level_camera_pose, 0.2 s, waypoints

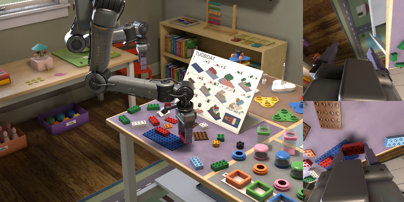R 111 898 1506, 0 100 0, 32 0 -95, 63. L -79 812 2152, 0 100 0, 17 0 -99, 94. Base. Camera 952, -2 44 90, 100 3 0
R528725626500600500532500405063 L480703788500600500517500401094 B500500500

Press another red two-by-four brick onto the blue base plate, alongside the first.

R517721633500600500544500410053
